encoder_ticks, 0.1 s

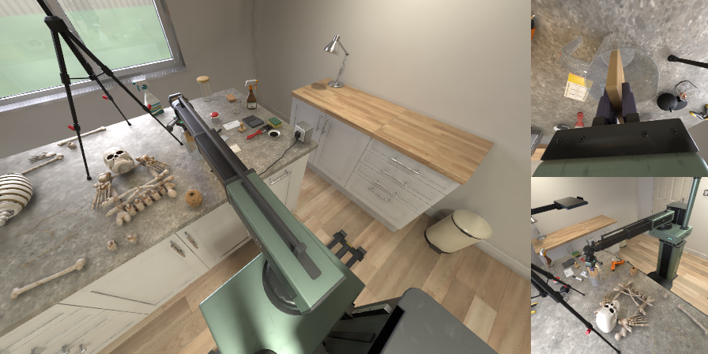R joints 5 234 234 -2 -85 53, 931 -76 1085, 9 -4 -100, 84 53 5, 11. Torso joints 797. Base. Camera 15 121 1674, 51 -41 -76, -63 -78 0
2100,234,234,2028,1083,2654,11,797,0,0,2048

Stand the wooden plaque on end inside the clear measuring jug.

2100,234,234,2028,1086,2654,0,769,0,0,2048
